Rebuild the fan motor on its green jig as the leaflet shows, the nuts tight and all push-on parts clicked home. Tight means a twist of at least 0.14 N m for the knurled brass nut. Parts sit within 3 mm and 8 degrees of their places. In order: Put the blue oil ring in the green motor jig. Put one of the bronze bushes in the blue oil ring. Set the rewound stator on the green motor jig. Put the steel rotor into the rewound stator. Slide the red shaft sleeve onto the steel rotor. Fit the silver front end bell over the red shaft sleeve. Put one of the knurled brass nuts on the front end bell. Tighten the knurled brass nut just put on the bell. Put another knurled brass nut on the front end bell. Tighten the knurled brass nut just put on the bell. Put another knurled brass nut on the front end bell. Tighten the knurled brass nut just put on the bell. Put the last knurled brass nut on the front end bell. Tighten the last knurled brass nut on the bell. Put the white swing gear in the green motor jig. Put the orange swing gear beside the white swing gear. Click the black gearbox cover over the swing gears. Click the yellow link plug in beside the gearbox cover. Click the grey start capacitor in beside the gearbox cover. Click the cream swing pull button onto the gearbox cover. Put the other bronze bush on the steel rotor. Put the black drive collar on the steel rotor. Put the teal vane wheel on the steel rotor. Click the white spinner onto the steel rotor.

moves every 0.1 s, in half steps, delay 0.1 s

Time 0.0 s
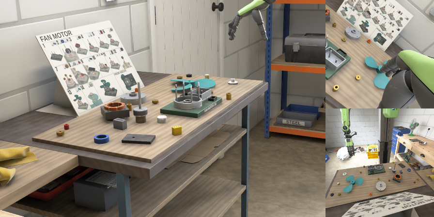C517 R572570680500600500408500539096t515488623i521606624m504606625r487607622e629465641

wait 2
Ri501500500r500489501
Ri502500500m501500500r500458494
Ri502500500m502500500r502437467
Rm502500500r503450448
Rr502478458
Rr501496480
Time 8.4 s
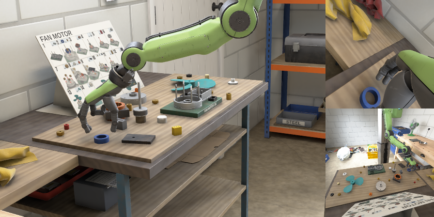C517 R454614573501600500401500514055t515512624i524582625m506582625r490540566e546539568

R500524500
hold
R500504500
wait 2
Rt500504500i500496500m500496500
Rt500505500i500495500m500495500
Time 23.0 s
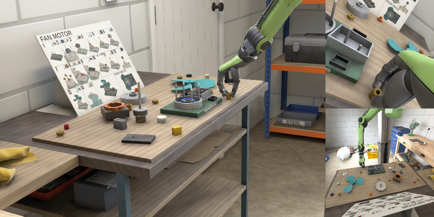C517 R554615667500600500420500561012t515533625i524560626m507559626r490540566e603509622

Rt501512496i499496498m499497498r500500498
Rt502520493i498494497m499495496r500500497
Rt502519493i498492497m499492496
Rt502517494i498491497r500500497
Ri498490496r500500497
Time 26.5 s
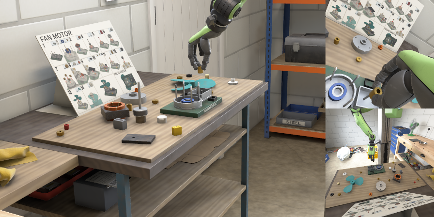C517 R527586646502600500429502570008t515536624i524560625m505558624r490543555e596486638

R476498474501494504500t501515495i498489496m501494498
R476500474501496504500
R476500474501498504500
R476500474501500504500
R476500474502504502500
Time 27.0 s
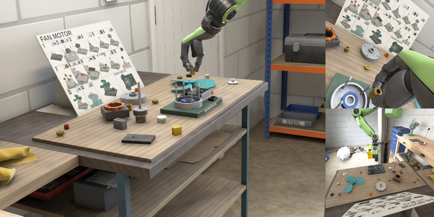C517 R521586639498600501426498567009t514536624i524560625m507559625r490543555e599495633

R481514481
R491540493500502500500t503516495m499493497
R498562500498502498500
R498570500
R498564500498500498500
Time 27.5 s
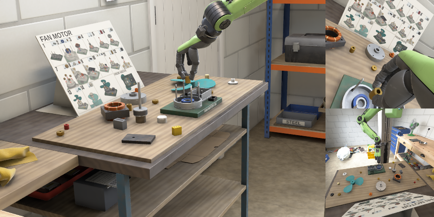C517 R518596636499600501428498569008t514536624i524560625m506558625r490543555e600512621

R498552500
R498534500498500500500
R500514502500500500500
R500502502
Rt504516495
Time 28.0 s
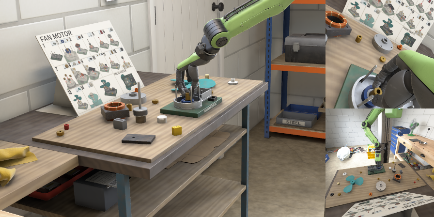C517 R518606636500600500427500569008t514536624i524560625m506558625r490543555e599518615

hold
R500500500
R500504502
R499506504
R501504504
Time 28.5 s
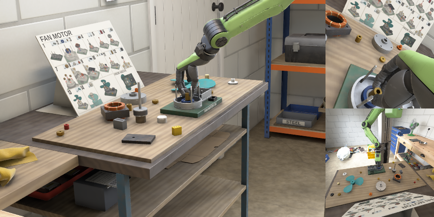C517 R517606636500600500427500569008t515535625i524560625m506558625r490543555e598519615

R502502502
R502502500500502500500
R500502500
hold
R502502498500500500500
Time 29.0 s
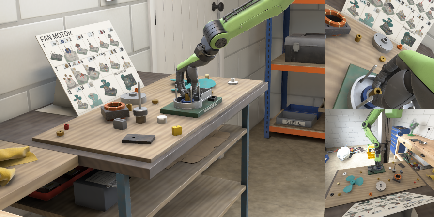C517 R517607637500600500428500569009t515535625i524560625m506558625r490543555e598519615

hold
hold
R502500500
R502500500500500500500
hold
R500502502
R500502500
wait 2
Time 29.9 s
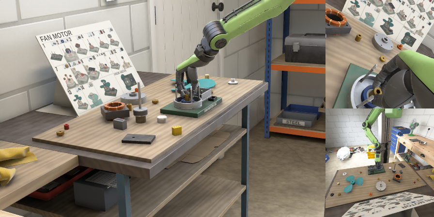C517 R517607637500600500427500569009t515535625i524560625m506558625r490543555e598519615

hold
R502500498
R502502500
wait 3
R502504500500498500500
hold
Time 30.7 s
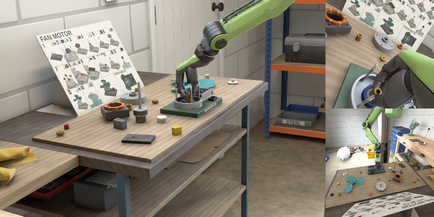C517 R517607637500600500427500569009t515535625i524560625m506558625r490543555e598519615

hold
R500502500
hold
hold
R500502500
R500504500t502512496i498491497m500495498
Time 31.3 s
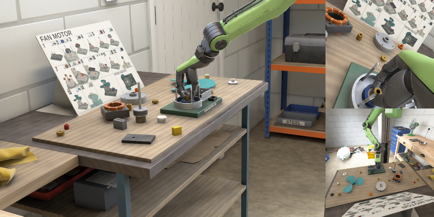C517 R517608637500600500427500568009t515535625i524560625m506558625r490543555e598520614

Rt501504499i499497499m500498499
Rt500499500i500501500m500501500
Rt500498500i500502500m500502500
Rt500497500i500503500m500504500
Rt500496500i500504500m500504500
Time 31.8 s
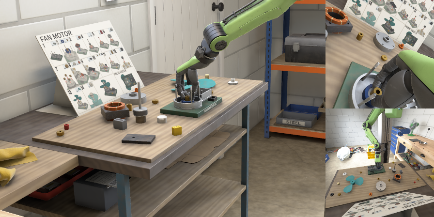C517 R517608637500600500427500568013t515533625i524562625m506560625r490543555e598520614

Rt500491499i500508500m500509500r500498505
Ri500505500m500509500r500497506
Rt500496500m500508500r500497507
Rm500505500r500499506
hold
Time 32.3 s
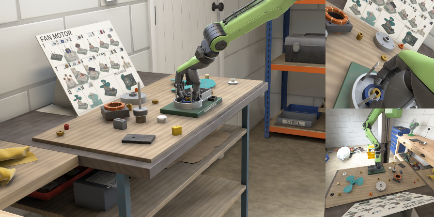C517 R517608637500600500427500568030t515524624i524569625m506571625r490540562e598520614

Rm500499500r500501503
Rm500497500
hold
Rm500497500
R500496500
R500472500500502502500
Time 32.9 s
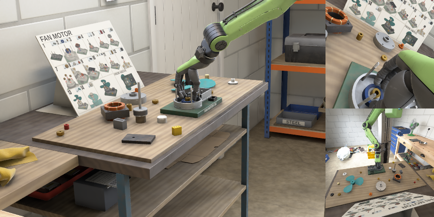C517 R517608637500600500427500568029t515525625i524569625m506569625r490541566e598520614

R500444500502504502500t500496500i500504500m500504501
R498420500504506503500t500487500i500512500m500514500
R493410503504508503500t500480500i500520500m500526499
R481416507505518505500t500475500i499524500m500527499
R470430512507528505500t500481500m500517500
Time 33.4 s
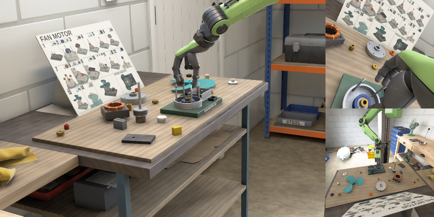C517 R516591638498600503431496572062t514510625i524585626m506588625r490541566e599506626

R466450513507532505500i500510499
R465464515506534503500
R470472514506534501500i500502500
R470472514504534499500
R469472516504534499500
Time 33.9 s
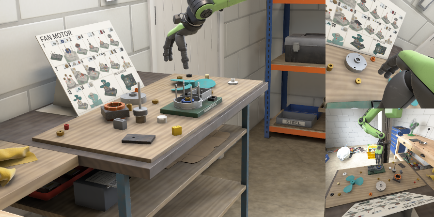C517 R508580641496600509453491588090t514494625i524599625m506600625r490541566e592511625

R465470517502534498500
R461466518502534498500
R458462520500534498500
R450454525498534498500
R443446532498534498500
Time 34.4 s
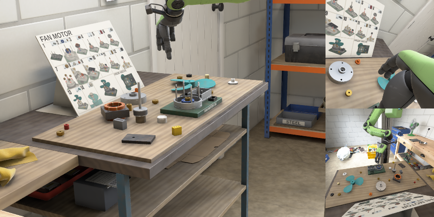C517 R498571646501599510485490598090t514494625i524599625m506600625r490541566e573521619

R434440534496530499500
R432436536494524501500
R438442533494516501500
R449450527496508501500
R462460521498502502500
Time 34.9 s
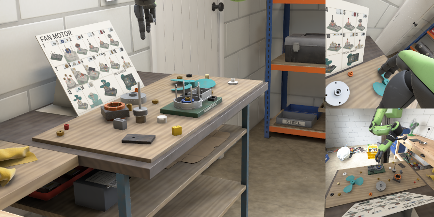C517 R481556654504600505507495600090t514494625i524599625m506600625r490541566e550518618

R473470516498500502500
R486484510500500502500
R495494503
hold
hold
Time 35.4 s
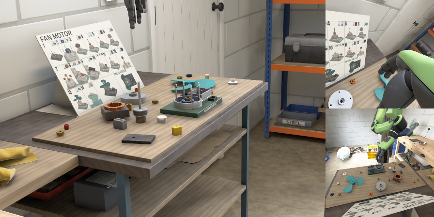C517 R476551657502600503508497600090t514494625i524599625m506600625r490541566e545516618

B499500501
B496500510
B489500527
R500498498 B482499545
R501498494 B477499556
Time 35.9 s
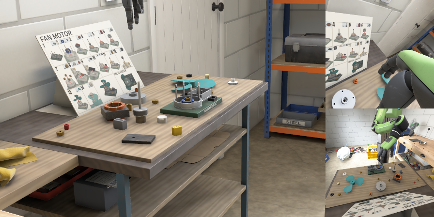C517 R471551651502600503502496600090t514494625i524599625m506600625r490541566e542516615

B476499560
R502498498500500500500 B477499557
B481499547
B487500531
B494500513
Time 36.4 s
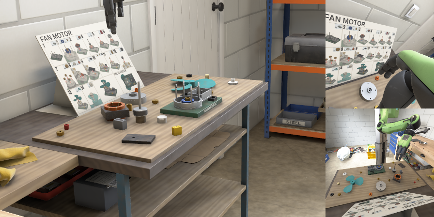C517 R459550626501600504483497598090t514494625i524599625m506600625r490541566e536516606

R498502502
R498502502
hold
hold
hold
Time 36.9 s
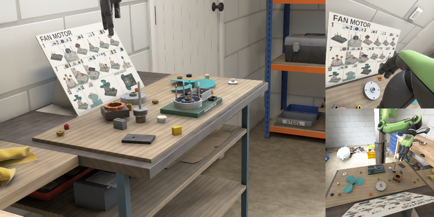C517 R459551625501600504482496598090t514494625i524599625m506600625r490541566e536516605

hold
R500508500e500508500
R500520500e500520500
R500534500e500534500
R500544500e500542500
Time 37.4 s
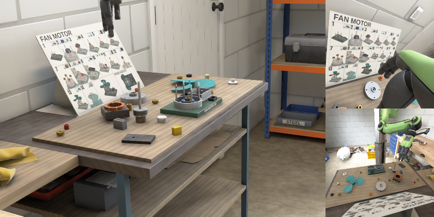C517 R459554625501600504482496598090t514494625i524599625m506600625r490541566e536520605

R500554498e502546498
R500548498e502544498
R500542500e500542500
R500542502e500542500
R500544500e500544500
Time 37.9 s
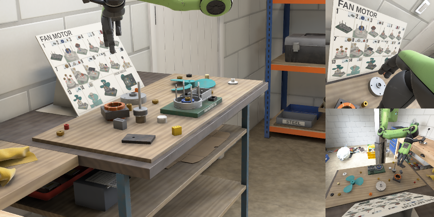C517 R459566625501600504482497598090t514494625i524599625m506600625r490541566e536532605

R500544500e500544500
R500542500e500544500
R500544500e500544500
R500544498e500544500
R500542498e500544500
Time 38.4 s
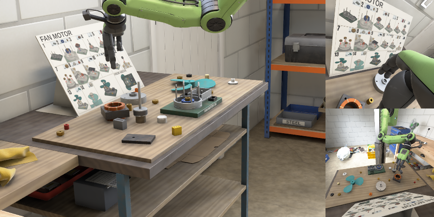C517 R459577625501600504482497598090t514494625i524599625m506600625r490541566e536541605

R500542500e500544500
R500542500e500544500
R500536500e498542502
R500522498e498532502
Re498516502
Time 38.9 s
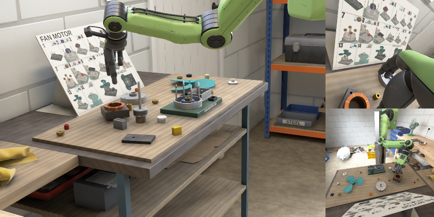C517 R459589625501600504482496598090t514494625i524599625m506600625r490541566e536554605

R500500500
hold
hold
hold
R500530498498498500500
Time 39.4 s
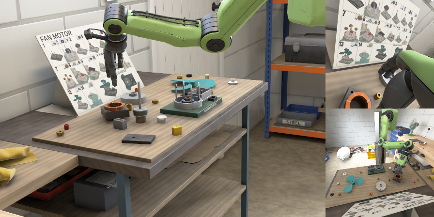C517 R459589625501600504482496598090t514494625i524599625m506600625r490541566e536554605

R502556498498494500500
R502574500498490502500
R500576500498488502500
R500570500496488501500
R500558500498490502500
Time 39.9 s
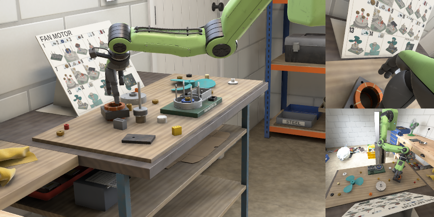C517 R459606625501600501473499596090t514494625i523599625m506600625r490541566e540559603

R500542500498492502500
R500528498
R500514498500496500500
R500504500500498500500
R500500500
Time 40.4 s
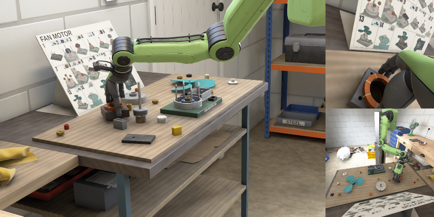C517 R459613625500600500469500595090t514494625i524599625m506600625r490541566e541560602

hold
Rt501502500i500496500m500496500
Rt501503500i500495500m500495500
Ri500495500m500495500
Rt500503499i500495500m500495500
Ri500495500m500495500
Rt500503500i500495500m500495500
Rt500505500i500501500m500501500
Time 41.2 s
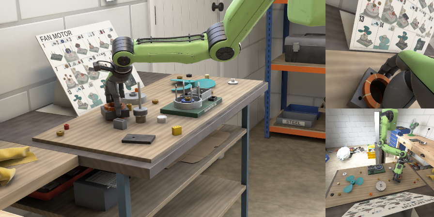C517 R459613625500600500469500595076t515500624i524591625m506591625r490541566e541560602

Rt500506500i500501500m500501500
hold
Rt500506501i500496501m500496500
Rt501519500i499488501m500489499r500500498
Rt502532497i499481500m499482498r500500497
Rt502536494i499480499m499481497
Rt502537494r500500497
